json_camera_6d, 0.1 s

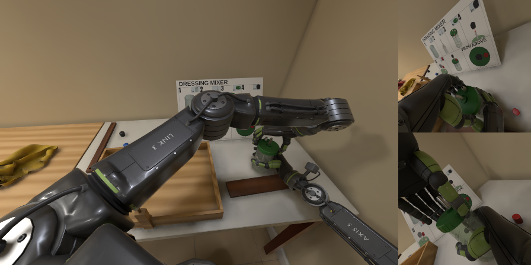R 235 95 602, -86 -14 49, 47 -59 66, 37, tips 14 18 123, 20 80 127, 5 61 125, -13 71 121, -28 79 109. L 264 50 543, -1 77 64, 63 50 -60, 68, tips 15 -8 125, 20 -91 125, 4 -91 125, -12 -86 122, -28 -87 109. Base. Head 28 41. Camera 523, 0 -76 -65
{"right": {"position": [0.235, 0.095, 0.602], "rotation": [-0.202, -0.793, -0.574, 0.467, -0.593, 0.655], "gripper": 0.037, "thumb": [0.014, 0.018, 0.123], "index": [0.020, 0.080, 0.127], "middle": [0.005, 0.061, 0.125], "ring": [-0.013, 0.071, 0.121], "little": [-0.028, 0.079, 0.109]}, "left": {"position": [0.264, 0.050, 0.543], "rotation": [0.780, -0.393, 0.487, 0.626, 0.502, -0.597], "gripper": 0.068, "thumb": [0.015, -0.008, 0.125], "index": [0.020, -0.091, 0.125], "middle": [0.004, -0.091, 0.125], "ring": [-0.012, -0.086, 0.122], "little": [-0.028, -0.087, 0.109]}, "base": [0.000, 0.000, 0.000], "head": [0.489, 0.713]}

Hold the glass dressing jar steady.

{"right": {"position": [0.235, 0.098, 0.603], "rotation": [-0.201, -0.799, -0.567, 0.467, -0.587, 0.661], "gripper": 0.022, "thumb": [0.014, 0.041, 0.119], "index": [0.020, 0.077, 0.127], "middle": [0.005, 0.044, 0.117], "ring": [-0.012, 0.068, 0.121], "little": [-0.027, 0.075, 0.110]}, "left": {"position": [0.264, 0.056, 0.548], "rotation": [0.780, -0.394, 0.486, 0.625, 0.502, -0.597], "gripper": 0.054, "thumb": [0.017, -0.042, 0.118], "index": [0.019, -0.070, 0.125], "middle": [0.005, -0.078, 0.124], "ring": [-0.012, -0.085, 0.122], "little": [-0.028, -0.087, 0.109]}, "base": [0.000, 0.000, 0.000], "head": [0.486, 0.712]}
